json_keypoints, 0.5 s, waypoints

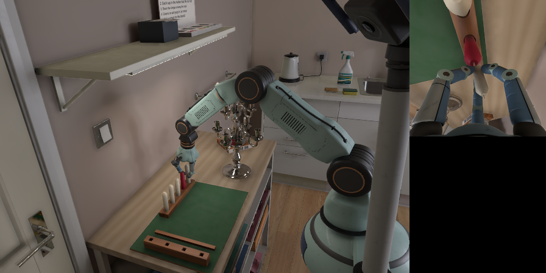R 603 -155 75, 13 -11 -99, 75 -64 16, 16, tips 0 -15 147, 14 8 147, -14 8 147. Base. Camera 82 816 775, 37 -82 -43, -92 -39 -4
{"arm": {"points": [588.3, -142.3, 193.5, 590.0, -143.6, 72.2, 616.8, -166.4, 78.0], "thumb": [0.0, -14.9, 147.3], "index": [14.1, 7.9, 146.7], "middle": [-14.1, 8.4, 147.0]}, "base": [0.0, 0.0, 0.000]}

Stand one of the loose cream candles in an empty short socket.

{"arm": {"points": [542.7, -227.9, 352.3, 557.9, -233.6, 232.9, 574.0, -246.2, 237.4], "thumb": [0.0, -9.3, 145.1], "index": [8.8, 4.9, 144.0], "middle": [-7.4, 4.4, 144.0]}, "base": [0.0, -0.1, 0.000]}
